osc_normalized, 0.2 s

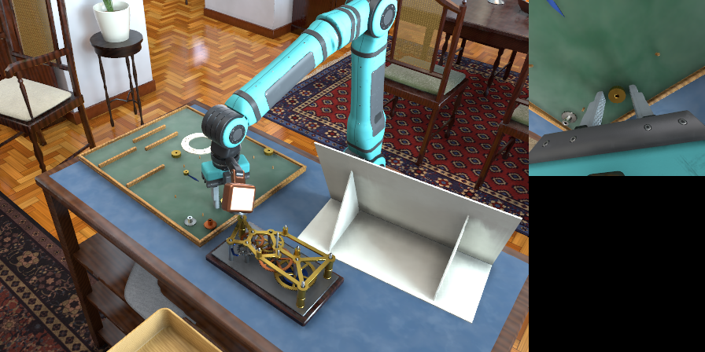R 695 -126 25, 1 0 -100, -84 54 0, 44. Base. Camera 1415 454 820, -66 -43 -61, -56 83 3

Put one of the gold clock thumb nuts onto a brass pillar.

[0.000, 0.000, 0.000, 0.000, 0.000, 0.000, 0.93, 0.000, 0.000, 0.000]
